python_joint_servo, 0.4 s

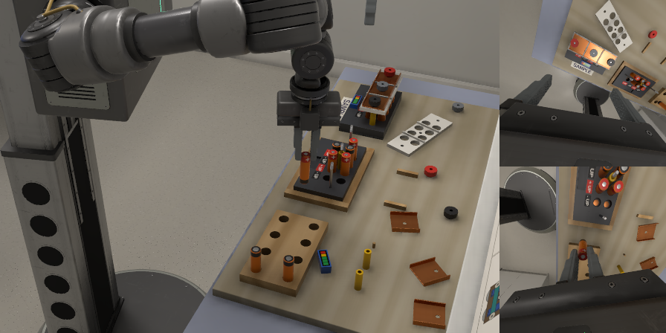R joints 111 16 -114 116 -65 11 -90, 449 -119 156, -1 -1 -100, 99 15 -1, 17. L joints 125 30 -121 96 -75 28 152, 546 271 277, 0 0 -100, 0 -100 0, 110. Torso joints 744. Base. Camera 526 -1225 949, -13 79 -60, 99 16 -1
right.servo_j([1.942, 0.271, -1.993, 2.033, -1.139, 0.190, -1.565])
right.gripper.move(0.017)
left.servo_j([2.181, 0.519, -2.112, 1.680, -1.306, 0.495, 2.653])
left.gripper.move(0.110)
torso.move(0.744)
base.move(0.000, 0.000, 0.000)

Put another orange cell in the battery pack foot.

right.servo_j([1.974, -0.026, -1.972, 1.668, -1.130, 0.360, -1.885])
right.gripper.move(0.011)
left.servo_j([2.182, 0.520, -2.111, 1.680, -1.306, 0.496, 2.653])
